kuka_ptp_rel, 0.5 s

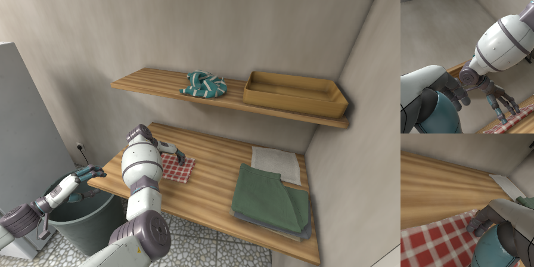R joints 68 0 -45 58 -6 -93 84, 881 -12 802, 0 -1 -100, 65 -76 1, 103, tips 22 -4 154, 30 119 155, 6 120 154. L joints 4 24 -8 116 -43 5 64, 611 172 873, 80 -32 -50, -46 19 -87, 62, tips 21 -17 153, 30 -99 154, 6 -99 154. Torso joints 502. Base. Camera 246 -393 1504, 78 26 -57, 33 -94 2

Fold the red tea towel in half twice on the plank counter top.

R: PTP_REL {A1 -2.36, A2 5.08, A3 -1.67, A4 8.23, A5 4.81, A6 6.61, A7 -12.51}
R: GRIP(96.2)
R: SET_thumb({thumb_x -0.2, thumb_y 0.9, thumb_z -0.4})
R: SET_index({index_x -0.1, index_y -0.9, index_z 0.1})
R: SET_middle({middle_x 0.0, middle_y -0.9, middle_z -0.1})
L: GRIP(62.0)
